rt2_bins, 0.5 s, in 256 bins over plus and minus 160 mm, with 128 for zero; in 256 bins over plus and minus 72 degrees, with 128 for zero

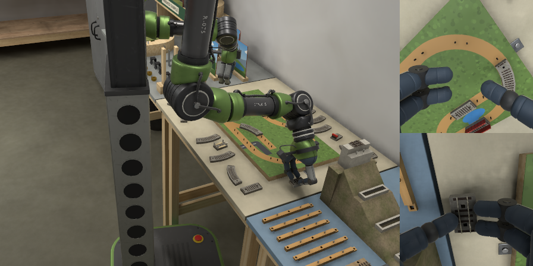R 366 -230 885, 0 -2 -100, -25 97 -2, 16, tips 0 -17 129, 12 16 131, -12 16 131. L 260 271 976, 0 0 -100, 50 87 0, 28, tips 0 23 130, 12 -22 131, -12 -22 131. Base. Camera -113 -1082 1663, 17 82 -55, 98 -17 4

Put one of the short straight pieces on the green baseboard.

0 121 195 141 129 128 183 253 128 128 128 128 128 128 128 128 128 128 128 128 128 128 128 198 128 128 128 128 128 128 128 128 128 128 128 128
